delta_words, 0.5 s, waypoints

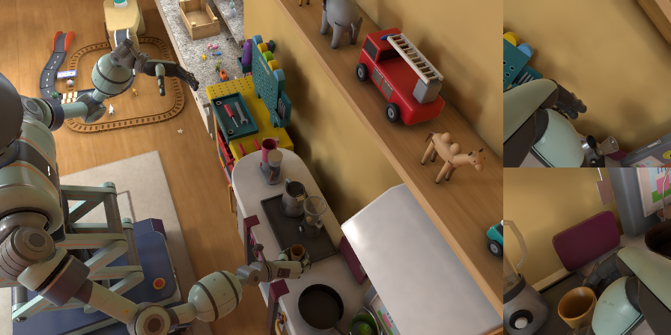R 146 1276 578, 31 59 74, 93 -2 -38, 38, tips 16 18 125, 24 72 126, 6 70 125, -10 43 56. L -233 889 969, 50 25 -83, -82 -17 -55, 96, tips 15 12 123, 21 -106 124, 4 -106 125, -13 -107 122. Camera 1318, 0 80 59, 100 0 0

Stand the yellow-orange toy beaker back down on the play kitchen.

R left 12 up 23 near 24 open 25t499487500i500514500m500516501r500497507 L right 0 tipaway 0
